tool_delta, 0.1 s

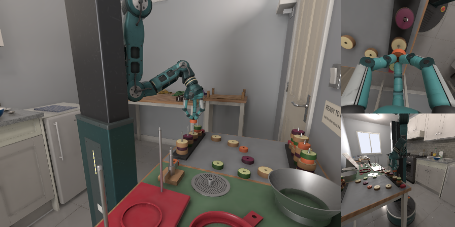R 110 237 862, 1 100 0, -72 1 69, 7, tips 0 -13 150, 9 5 149, -10 6 150. Base. Camera 1231, 0 25 97, 100 2 0

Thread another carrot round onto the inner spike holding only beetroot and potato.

R501501532499501500511t500495503i506503504m495503503 B500500500
